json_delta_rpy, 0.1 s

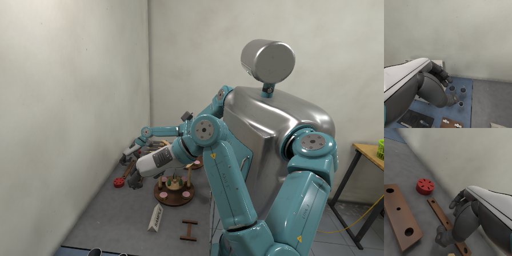R 501 -454 40, 4 19 -98, 100 7 6, 30, tips 16 13 113, 17 74 107, 6 44 74. L 460 131 428, 11 -46 -88, -97 -24 0, 31, tips 15 -23 125, 22 -69 125, 4 -70 125. Base. Camera 500 549 784, -31 -84 -44, -95 31 7

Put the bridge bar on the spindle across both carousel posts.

{"right": {"position": {"x": 1.7, "y": -1.9, "z": -2.4}, "rotation": {"roll": 1.3, "pitch": 0.5, "yaw": -2.8}, "grip": 0.25, "thumb": {"thumb_x": -0.2, "thumb_y": -0.7, "thumb_z": 2.5}}}
